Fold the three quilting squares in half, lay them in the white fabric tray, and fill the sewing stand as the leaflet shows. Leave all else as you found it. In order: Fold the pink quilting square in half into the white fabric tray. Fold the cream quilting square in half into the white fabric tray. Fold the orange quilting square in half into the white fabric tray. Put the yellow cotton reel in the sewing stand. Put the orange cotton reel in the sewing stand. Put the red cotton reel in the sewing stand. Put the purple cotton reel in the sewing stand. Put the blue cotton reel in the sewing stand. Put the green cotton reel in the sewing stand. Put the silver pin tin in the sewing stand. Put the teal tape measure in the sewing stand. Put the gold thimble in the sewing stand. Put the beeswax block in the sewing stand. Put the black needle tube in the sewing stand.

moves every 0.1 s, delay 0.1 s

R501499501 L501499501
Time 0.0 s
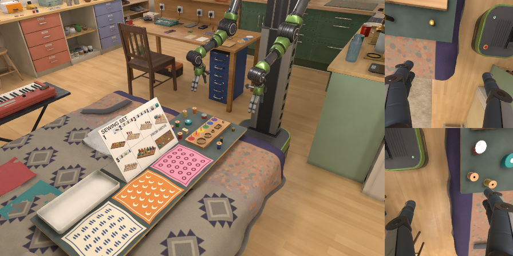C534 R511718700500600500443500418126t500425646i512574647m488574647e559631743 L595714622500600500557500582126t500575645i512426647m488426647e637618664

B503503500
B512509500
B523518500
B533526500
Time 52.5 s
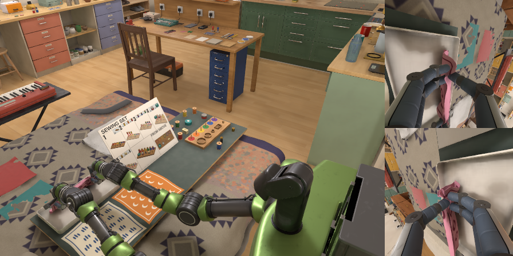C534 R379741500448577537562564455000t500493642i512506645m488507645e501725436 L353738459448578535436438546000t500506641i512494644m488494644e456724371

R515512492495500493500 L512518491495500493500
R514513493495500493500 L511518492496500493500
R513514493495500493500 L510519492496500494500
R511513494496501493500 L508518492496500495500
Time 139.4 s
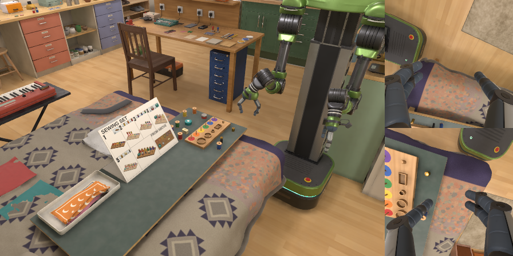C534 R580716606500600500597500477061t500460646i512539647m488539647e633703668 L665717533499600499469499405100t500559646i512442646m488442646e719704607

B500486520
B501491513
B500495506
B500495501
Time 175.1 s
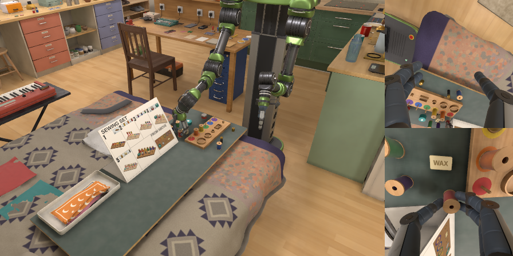C534 R479747604500600492584496446020t500483645i512519646m488520646e532677675 L593717583499600499475499403100t500559646i512442646m488442646e643705660

R507476499500498500500
R512478497501496500500
R517481494502494500500
R521485492502493500500
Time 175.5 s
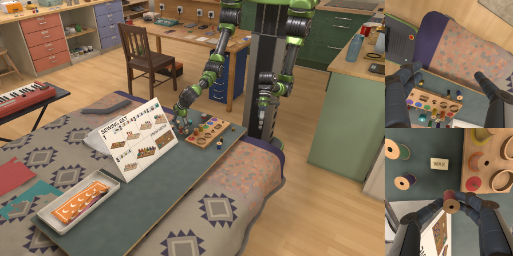C534 R481740603500600492586496449020t500483645i512519646m488520646e533679677 L593717583499600499475499403100t500559646i512442646m488442646e643705660

R522490490501493500500
R523495490501494499500
R523498491501495499500
R521501492
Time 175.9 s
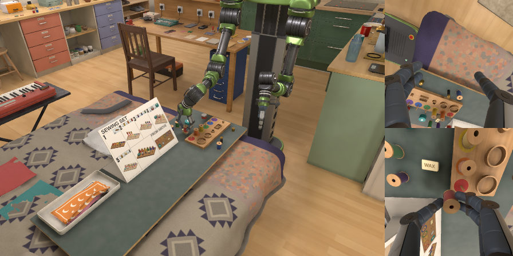C534 R488737600501600494589496455020t500483645i512519646m488520646e536679675 L593717583499600499475499403100t500559646i512442646m488442646e643705660

R519502493500497500500
R515503494
R512503496500498500500
hold
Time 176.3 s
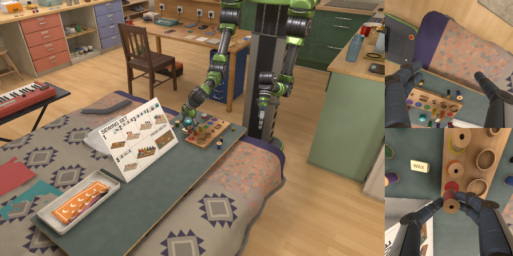C534 R494738597501600494591496458020t500483645i512519646m488520646e539679674 L593717583499600499475499403100t500559646i512442646m488442646e643705660

Ri500490497m500489496
hold
hold
hold
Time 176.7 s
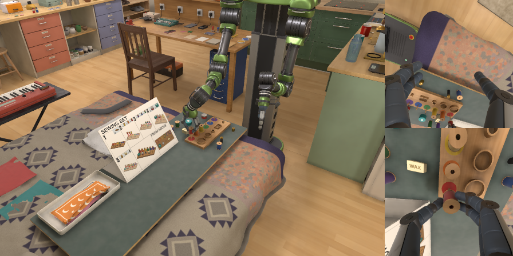C534 R495739596502600495591496459020t500483645i512519646m488520646e540679674 L593717583499600499475499403100t500559646i512442646m488442646e643705660

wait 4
R500501503498500500500
R501503503496500499500
R501504503
R500504502
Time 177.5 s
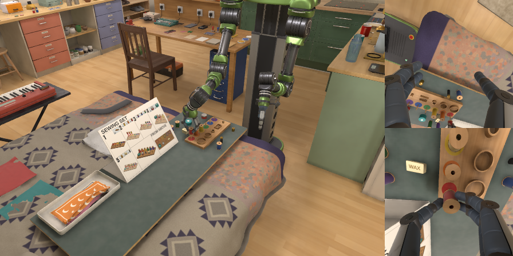C534 R495739597502600492591495459020t500483645i512519646m488520646e540680675 L593717583499600499475499403100t500559646i512442646m488442646e643705660

R500505501
R500505501
R501506501
R501507501
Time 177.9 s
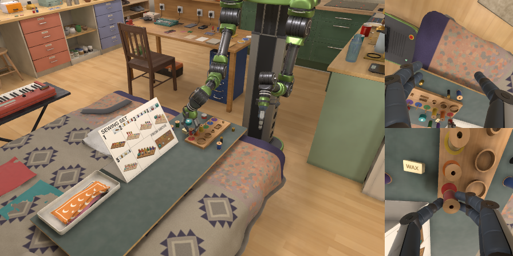C534 R495741597503600491591494459020t500483645i512519646m488520646e540681676 L593717583499600499475499403100t500559646i512442646m488442646e643705660

R501509501
R500510501
R500511501
R500511501
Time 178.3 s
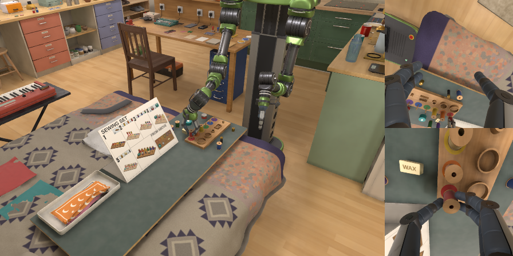C534 R495744597503600491591494459020t500483645i512519646m488520646e540680676 L593717583499600499475499403100t500559646i512442646m488442646e643705660

R500510501
R500509501
R500507501
R500505501
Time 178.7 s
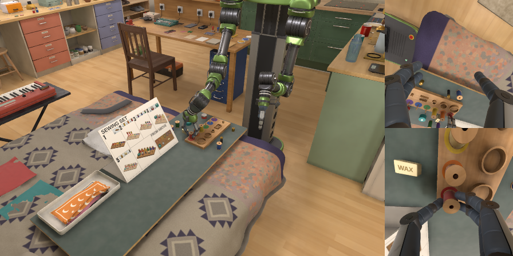C534 R495748597503600491591494459020t500483645i512519646m488520646e540680675 L593717583499600499475499403100t500559646i512442646m488442646e643705660

hold
hold
R500502501
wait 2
Rt500508497i500492498m500492498
Rt500503499i500497499m500497499
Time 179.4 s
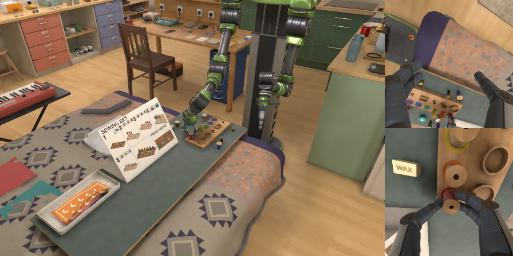C534 R495749597502600491591494459020t500483645i512520646m488520646e539680675 L594717583499600499475499403100t500559646i512442646m488442646e643704660

Rt500499500i500501500m500501500
Rt500498500i500502500m500502500
Rt500497500i500503500m500503500
Rt500496500i500504500m500504500
Rt500488500i500510500m500510500
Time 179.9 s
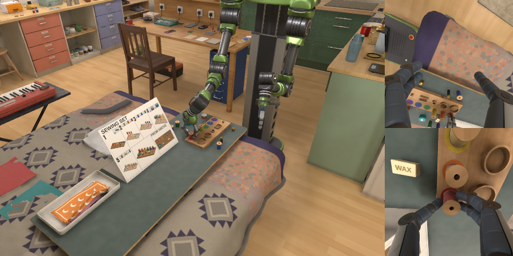C534 R495749597503600491591494459026t500480645i512522646m488523646e539680675 L593717583499600500475499403100t500559646i512442646m488442646e643705660

Rt500490500i500507500m500507500
Rm500504500
hold
R501498501
